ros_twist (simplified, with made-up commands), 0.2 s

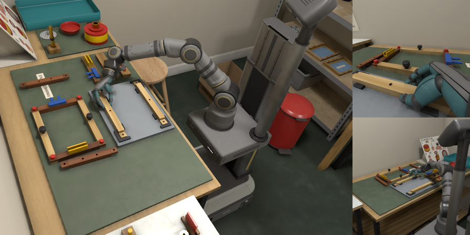R 563 -154 41, 1 74 -67, 100 -1 0, 19, tips 13 22 104, 19 54 106, 5 54 106. Base. Camera 906 766 985, -43 -56 -71, -86 50 13

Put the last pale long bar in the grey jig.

twist: {linear: {x: -0.001, y: -0.001, z: 0.008}, angular: {x: 0.00, y: 0.00, z: 0.00}}
gripper: {position: 0.018}
thumb: {thumb_x: -0.003, thumb_y: -0.055, thumb_z: 0.015}
index: {index_x: 0.005, index_y: 0.031, index_z: 0.009}
middle: {middle_x: 0.000, middle_y: 0.016, middle_z: 0.006}
cmd_vel: {linear: {x: 0.000, y: 0.000}, angular: {z: 0.00}}
